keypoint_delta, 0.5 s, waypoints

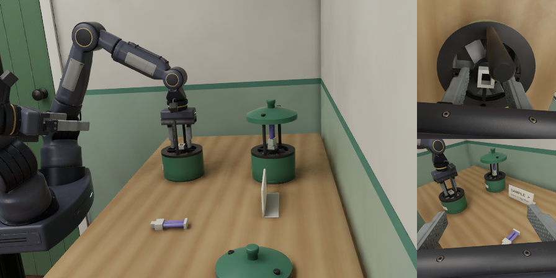R -327 211 967, 73 24 64, 65 2 -76, 110. L -124 414 1417, -1 100 0, -99 -1 16, 46. Camera 526, -2 27 96, 100 8 0

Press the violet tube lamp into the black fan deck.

R500500500500500500500500500 L500456499500500500500500500
